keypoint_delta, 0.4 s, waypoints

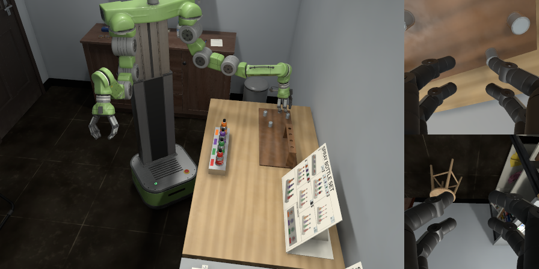R -419 965 1121, -2 87 -50, 100 0 -4, 40, tips 18 -28 146, 18 28 147, -18 28 146, -18 -28 146. L 524 1161 1620, 20 97 -12, 51 0 86, 38, tips 18 27 146, 18 -27 146, -18 -27 146, -18 27 147. Base. Camera 1254, 1 65 76, 100 -2 0

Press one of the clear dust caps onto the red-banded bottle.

R500500500496500501505500500i500500500m500500500r500500500 L541517518498500508517500508t500499500i500500500m500500500r500499500 B500500500
